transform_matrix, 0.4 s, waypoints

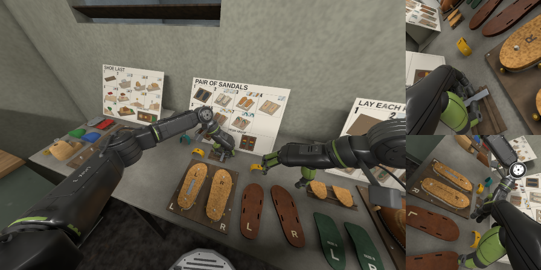R 328 -206 1045, 5 -1 -100, 47 88 2, 74, tips 15 2 124, 24 91 125, 6 91 126, -10 41 66, -22 40 59. L 503 -58 904, 0 0 -100, 26 97 0, 2, tips 17 -33 107, 19 -57 109, 6 -43 74, -10 -40 66, -21 -39 59. Base. Head 4 42. Camera 106 4 1398, 73 6 -68, 8 -100 0
right matrix: -0.882 0.469 0.049 0.328 0.470 0.883 -0.008 -0.206 -0.047 0.016 -0.999 1.045; gripper: 0.074; thumb: 0.015 0.002 0.124; index: 0.024 0.091 0.125; middle: 0.006 0.091 0.126; ring: -0.010 0.041 0.066; little: -0.022 0.040 0.059
left matrix: -0.966 0.257 0.002 0.503 0.257 0.966 0.004 -0.058 -0.001 0.004 -1.000 0.904; gripper: 0.002; thumb: 0.017 -0.033 0.107; index: 0.019 -0.057 0.109; middle: 0.006 -0.043 0.074; ring: -0.010 -0.040 0.066; little: -0.021 -0.039 0.059
base: 0.000 0.000 0.000
head: 0.076 0.741

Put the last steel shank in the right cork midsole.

right matrix: -0.882 0.469 0.049 0.328 0.469 0.883 -0.008 -0.206 -0.047 0.016 -0.999 1.045; index: 0.024 0.092 0.125; ring: -0.010 0.041 0.067; little: -0.021 0.040 0.058
left matrix: -0.966 0.257 0.002 0.503 0.257 0.966 0.004 -0.058 -0.001 0.004 -1.000 0.905; gripper: 0.000; thumb: 0.018 -0.037 0.105; index: 0.020 -0.053 0.106; middle: 0.006 -0.043 0.070; ring: -0.010 -0.041 0.061; little: -0.020 -0.040 0.055
base: 0.000 0.001 0.000
